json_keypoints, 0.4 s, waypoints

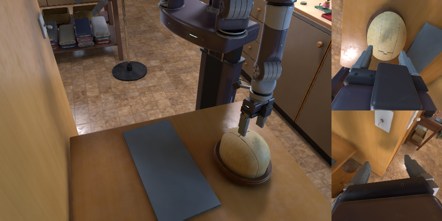R 416 -370 408, 83 4 -55, 25 -91 32, 94. L 248 485 194, 4 5 -100, 99 -13 3, 77. Base. Camera 878 796 816, -47 -59 -65, -78 62 1
{"right": {"points": [316.6, -375.0, 474.7, 401.9, -318.2, 390.2, 431.0, -422.3, 426.5]}, "left": {"points": [243.0, 479.3, 313.9, 295.6, 479.4, 195.7, 199.9, 491.6, 192.6]}, "base": [0.0, 0.0, 0.000]}

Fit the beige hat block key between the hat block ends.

{"right": {"points": [316.3, -376.5, 474.3, 401.7, -319.5, 389.9, 430.8, -423.6, 426.0]}, "left": {"points": [218.8, 441.4, 368.4, 283.3, 460.0, 257.9, 188.4, 473.6, 246.9]}, "base": [0.2, 0.4, -0.001]}
